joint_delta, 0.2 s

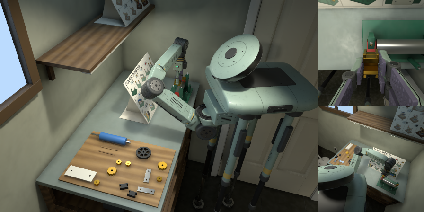R joints 12 122 63 105 51 104 -105, 311 -373 189, 0 0 -100, -43 -90 0, 23. Torso joints 586. Base. Camera 653 1026 1082, -13 -78 -61, -99 14 3

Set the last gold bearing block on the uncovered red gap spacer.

R514465495519526509476489 T499 B500500500
